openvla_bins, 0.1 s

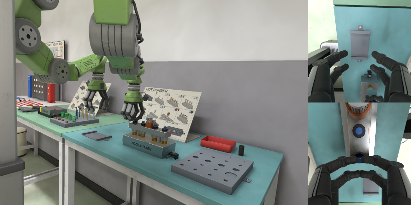R -106 91 982, -6 99 12, -62 6 -78, 6, tips 18 -11 130, 18 11 130, -18 6 130, -18 -6 130. L -301 29 1054, -6 99 12, 63 -5 78, 54, tips 18 35 147, 18 -35 147, -18 -35 147, -18 35 146. Base. Camera 299, 6 -99 -12

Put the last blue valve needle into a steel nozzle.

128 129 128 128 128 128 0 128 127 129 128 131 129 128 129 130 128 126 130 128 128 128 128 128 128 111 128 128 128 128 128 128 128 128 128 128 128 128 128 128 128
